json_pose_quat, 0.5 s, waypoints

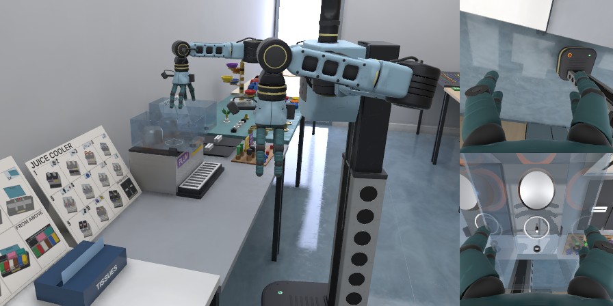R 581 -295 313, -1 0 -100, -19 -98 0, 112, tips 19 -75 125, 19 78 124, -19 78 124, -19 -75 125. L 236 527 378, 0 0 -100, 0 -100 0, 112, tips 19 66 131, 19 -66 131, -19 -66 131, -19 66 131. Base. Camera 259 1354 677, 7 -94 -33, -100 -8 2
{"right": {"position": [0.581, -0.295, 0.313], "rotation": [0.000, -0.995, 0.097, 0.006], "gripper": 0.112, "thumb": [0.019, -0.075, 0.125], "index": [0.019, 0.078, 0.124], "middle": [-0.019, 0.078, 0.124], "ring": [-0.019, -0.075, 0.125]}, "left": {"position": [0.236, 0.527, 0.378], "rotation": [0.000, 1.000, 0.000, -0.001], "gripper": 0.112, "thumb": [0.019, 0.066, 0.131], "index": [0.019, -0.066, 0.131], "middle": [-0.019, -0.066, 0.131], "ring": [-0.019, 0.066, 0.131]}, "base": [0.000, 0.000, 0.000]}

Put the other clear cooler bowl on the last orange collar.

{"right": {"position": [0.581, -0.295, 0.285], "thumb": [0.019, -0.042, 0.134], "index": [0.019, 0.022, 0.133], "middle": [-0.019, 0.022, 0.133], "ring": [-0.019, -0.031, 0.134]}, "left": {"position": [0.236, 0.528, 0.378]}}
